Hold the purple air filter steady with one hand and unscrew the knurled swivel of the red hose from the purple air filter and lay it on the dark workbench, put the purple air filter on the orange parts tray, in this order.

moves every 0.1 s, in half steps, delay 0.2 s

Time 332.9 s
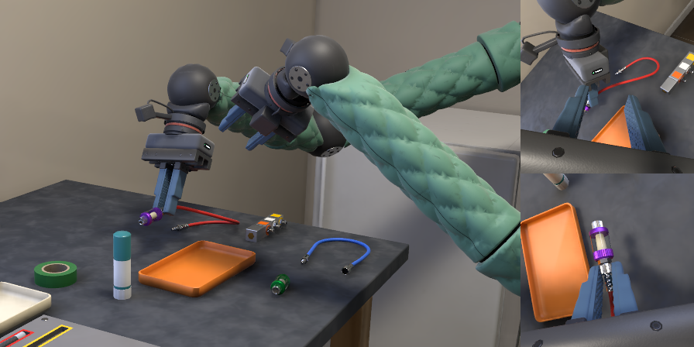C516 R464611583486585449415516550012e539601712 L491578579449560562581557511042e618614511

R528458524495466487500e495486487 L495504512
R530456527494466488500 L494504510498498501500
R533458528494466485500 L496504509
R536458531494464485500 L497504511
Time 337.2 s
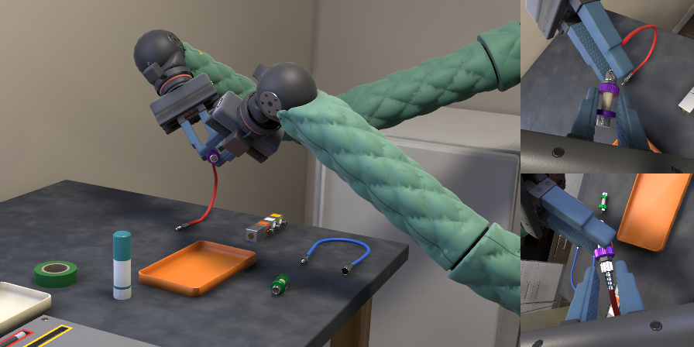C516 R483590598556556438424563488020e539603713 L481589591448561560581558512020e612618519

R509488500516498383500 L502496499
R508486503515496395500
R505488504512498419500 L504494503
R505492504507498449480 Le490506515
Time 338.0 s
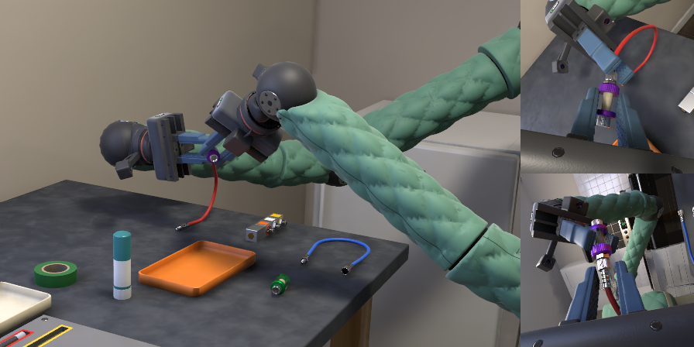C516 R483588598579487441517598501012e546613698 L481589591448561560581558511020e612619520

hold
R504498503498500513500
R504500503494500537500 L502496504
R503502501490500566500e465436519
R501506502486502593500
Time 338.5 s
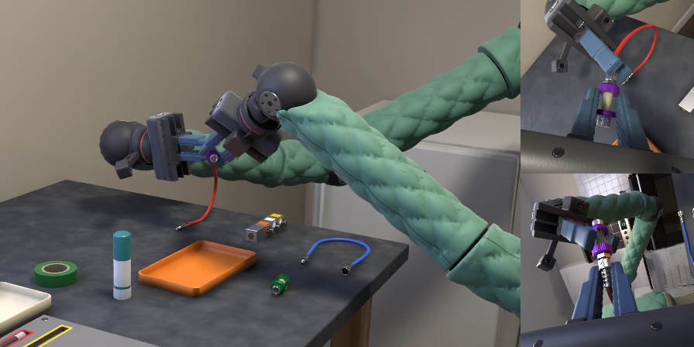C516 R483588598580489441514599501012e546612698 L481589591448561560581558511020e612619520

R497508504483502610500
R495508503482502620500
R494506501482502618500 L502498504498500496500
R490502503483502622500
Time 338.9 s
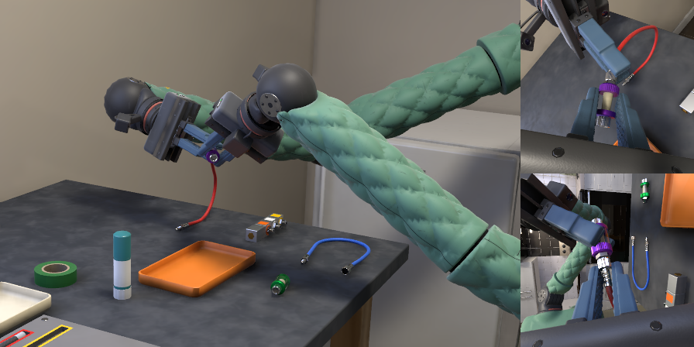C516 R483590598572533439453588491012e540603709 L481589591447559561580558512020e613619520

R489498501482502616500e510518576
R491494500481500611500e518530569
R493492499481500607500e531550556
R493488499481502611500e542564555 L500502504
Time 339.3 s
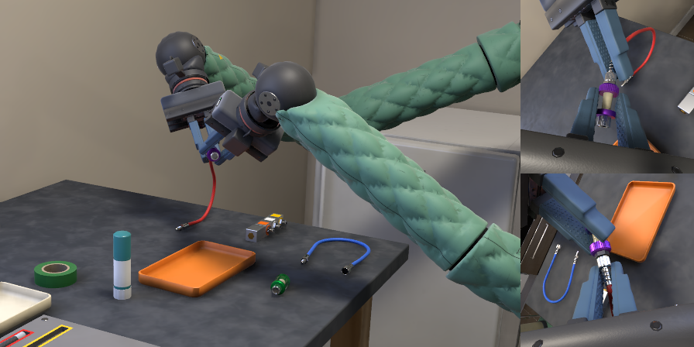C516 R481592598517570431402509485007e541605731 L481588591449560561581557512021e612618520

R493488499479502615500e549570555
R496486500479500619500e555574553
R498484501481498618500e562582537
R502484499482498620500
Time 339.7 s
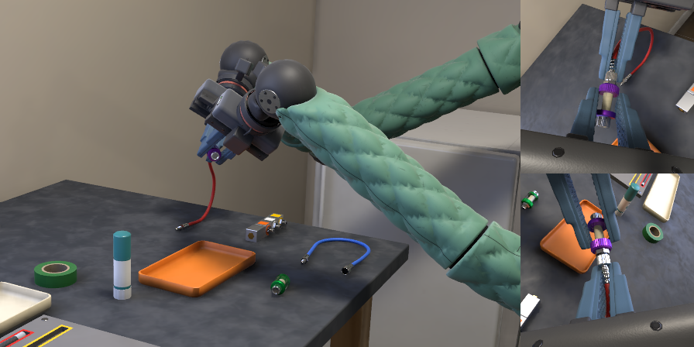C516 R478591598462551423428432490007e550618744 L482588591450561561582557511021e612618520

R506486499482498616500
R511490499486498591500e576594472
R512494501490498566500e565578459
R511498499495498534500e530536475
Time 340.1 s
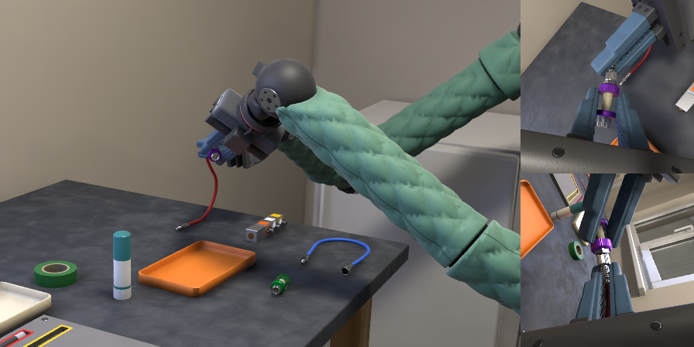C516 R477588598440496420504400502007e567640744 L482589591450562560582557510020e612618520

Re504506495
hold
hold
hold
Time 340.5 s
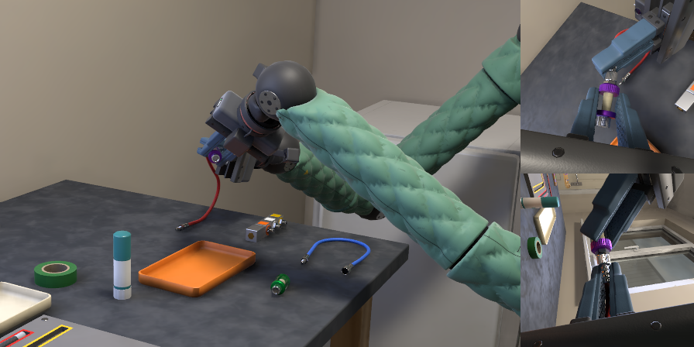C516 R478587598442481421527404504007e572645740 L482589591450561561582557510020e612618520

R507502501499496498513 L495496503
hold
hold
hold
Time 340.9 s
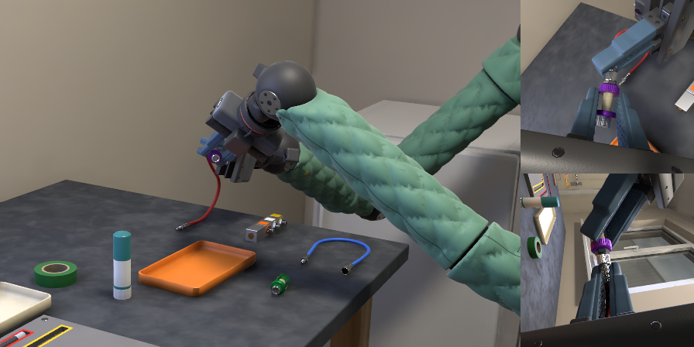C516 R477587598442480421527404504007e572645740 L482589591450561561582557510020e612618520

R501500502499498494500
R503500501502498474500e487488496
R504502500507498449500
R503502501511498422500
